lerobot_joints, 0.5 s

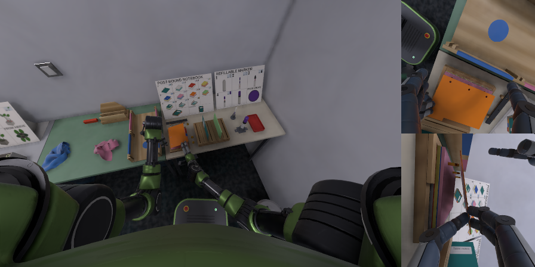R joints -50 -2 75 -52 -36 53, 517 124 833, 90 42 6, -15 17 97, 0, tips 0 -5 144, 12 6 146, -12 7 146. L joints 3 4 109 -21 -78 -150, 532 279 901, 0 0 -100, 82 57 0, 126, tips 0 75 145, 12 -74 147, -12 -74 147. Torso joints 657. Base. Head 2 58. Camera 101 3 1648, 52 1 -85, 3 -100 0
{"right_j1.pos": -49.6, "right_j2.pos": -1.5, "right_j3.pos": 74.7, "right_j4.pos": -52.4, "right_j5.pos": -35.8, "right_j6.pos": 52.6, "right_grip.pos": 0, "right_thumb_x.pos": 0.0, "right_thumb_y.pos": -5.3, "right_thumb_z.pos": 144.1, "right_index_x.pos": 11.5, "right_index_y.pos": 6.4, "right_index_z.pos": 145.7, "right_middle_x.pos": -11.5, "right_middle_y.pos": 6.8, "right_middle_z.pos": 145.7, "left_j1.pos": 2.5, "left_j2.pos": 3.7, "left_j3.pos": 109.1, "left_j4.pos": -20.7, "left_j5.pos": -78.1, "left_j6.pos": -149.6, "left_grip.pos": 100, "left_thumb_x.pos": 0.0, "left_thumb_y.pos": 75.2, "left_thumb_z.pos": 145.4, "left_index_x.pos": 11.5, "left_index_y.pos": -74.1, "left_index_z.pos": 146.5, "left_middle_x.pos": -11.5, "left_middle_y.pos": -74.1, "left_middle_z.pos": 146.5, "t1.pos": 657.0, "forward.pos": 0.0, "left.pos": 0.0, "turn_left.pos": 0.0, "pan.pos": 1.5, "tilt.pos": 58.3}

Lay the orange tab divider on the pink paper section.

{"right_j1.pos": -49.7, "right_j2.pos": -1.3, "right_j3.pos": 73.9, "right_j4.pos": -51.1, "right_j5.pos": -35.8, "right_j6.pos": 52.0, "right_grip.pos": 0, "right_thumb_x.pos": 0.0, "right_thumb_y.pos": 20.8, "right_thumb_z.pos": 127.1, "right_index_x.pos": 11.5, "right_index_y.pos": -18.4, "right_index_z.pos": 130.8, "right_middle_x.pos": -11.5, "right_middle_y.pos": -16.7, "right_middle_z.pos": 132.2, "left_j1.pos": 2.5, "left_j2.pos": 3.7, "left_j3.pos": 109.1, "left_j4.pos": -20.7, "left_j5.pos": -78.1, "left_j6.pos": -149.6, "left_grip.pos": 100, "left_thumb_x.pos": 0.0, "left_thumb_y.pos": 75.2, "left_thumb_z.pos": 145.4, "left_index_x.pos": 11.5, "left_index_y.pos": -74.1, "left_index_z.pos": 146.5, "left_middle_x.pos": -11.5, "left_middle_y.pos": -74.1, "left_middle_z.pos": 146.5, "t1.pos": 657.0, "forward.pos": -0.1, "left.pos": 0.1, "turn_left.pos": 0.0, "pan.pos": 1.5, "tilt.pos": 58.3}
